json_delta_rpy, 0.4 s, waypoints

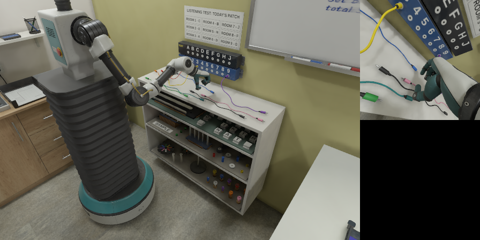R 501 -422 922, 11 -24 -97, 99 -8 13, 18, tips 16 21 107, 17 67 108, 6 43 75, -10 40 67, -22 39 60. Base. Camera -459 -1155 1549, 58 57 -58, 68 -73 -3

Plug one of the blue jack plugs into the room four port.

{"arm": {"position": {"x": 19.1, "y": -2.1, "z": 1.7}, "rotation": {"roll": -6.7, "pitch": 0.2, "yaw": -4.1}, "grip": 0.07, "thumb": {"thumb_x": 0.2, "thumb_y": 6.9, "thumb_z": -2.2}, "index": {"index_x": 1.4, "index_y": -10.9, "index_z": -2.9}, "middle": {"middle_x": 0.0, "middle_y": 0.0, "middle_z": -2.0}, "ring": {"ring_x": 0.0, "ring_y": 1.0, "ring_z": -2.0}, "little": {"little_x": 1.0, "little_y": 1.0, "little_z": -2.0}}}
